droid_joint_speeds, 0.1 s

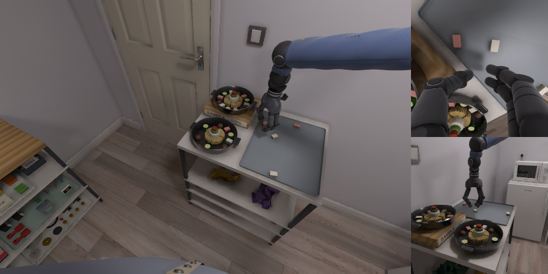R joints 100 17 -117 84 -66 12 -62, 854 -40 93, 1 0 -100, -77 -63 -1, 25, tips 0 -24 176, 15 23 178, -15 23 178. Torso joints 725. Camera 133 22 738, 63 22 -75, 32 -95 0

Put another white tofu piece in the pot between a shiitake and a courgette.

[-0.04, 0.22, -0.04, -0.05, 0.02, 0.08, -0.21, 0.83, 0.000, 0.000, 0.000, 0.000, 0.000, 0.000, 0.000, 0.000, 0.000, 0.000]
